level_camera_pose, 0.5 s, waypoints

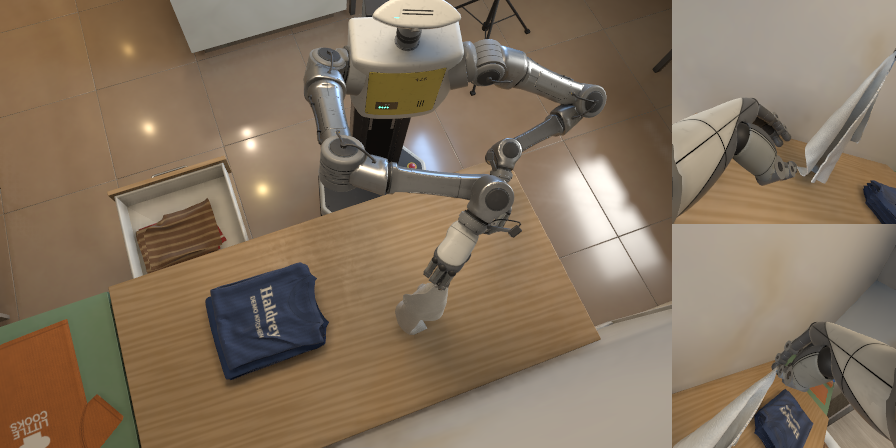R 245 1131 259, -23 93 -30, -57 -38 -73, 0, tips 20 57 130, 29 61 136, 6 49 131, -11 52 132. L 429 1398 492, -68 47 -56, -55 17 82, 33, tips 15 -26 134, 25 -76 135, 7 -75 136, -11 -76 131. Base. Camera 2459, 0 94 33, 100 0 0
R561783315477593470443462427000t500500500i500500500m500500500r500500500 L607850373432547444445517582033t500500500i500500500m500500500r500500500 B500500500

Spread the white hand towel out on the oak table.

Rt501519489i492480491m500499500 L607850373432547444445517582034t500501500m501500500
